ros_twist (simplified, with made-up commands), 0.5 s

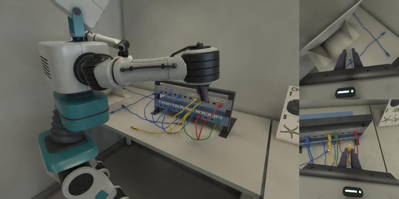R 550 -312 225, 50 -1 -87, -3 -100 0, 13. L 452 341 239, 17 47 -87, 94 -34 0, 23. Base. Camera -152 -754 530, 58 73 -36, 78 -62 0

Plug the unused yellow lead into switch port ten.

right_twist: {linear: {x: 0.085, y: 0.043, z: -0.189}, angular: {x: 0.00, y: 0.00, z: 0.51}}
right_gripper: {position: 0.000}
left_twist: {linear: {x: 0.000, y: 0.000, z: 0.000}, angular: {x: 0.00, y: 0.00, z: 0.00}}
left_gripper: {position: 0.023}
cmd_vel: {linear: {x: 0.000, y: 0.000}, angular: {z: 0.000}}
